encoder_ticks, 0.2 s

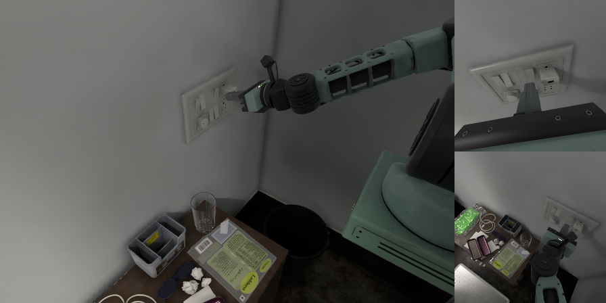R joints 91 85 64 125 -12 -33 -76, 730 -356 890, 94 0 -34, 0 -100 0, 0. Torso joints 678. Camera 303 243 1287, 46 -62 -63, -80 -60 1
3079,3016,2772,3468,1911,1672,1184,0,678

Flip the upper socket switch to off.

3039,3021,2773,3424,1918,1676,1192,0,678
